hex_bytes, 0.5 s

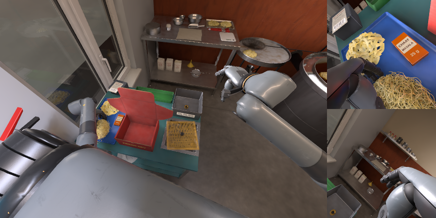R 248 364 376, 0 94 33, 1 -33 94, 96, tips 17 -13 122, 29 106 123, 6 107 125, -18 107 121. L -452 760 417, -7 93 -35, -19 -36 -91, 88, tips 17 6 124, 28 -98 125, 6 -98 125, -17 -99 121. Base. Head 22 55. Camera 798, 0 82 57, 100 0 0

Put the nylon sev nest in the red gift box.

8008008008008008000008008008008008008008008008008008008008058847D66E880B805130800800800800800800800800800800800800800800800800800
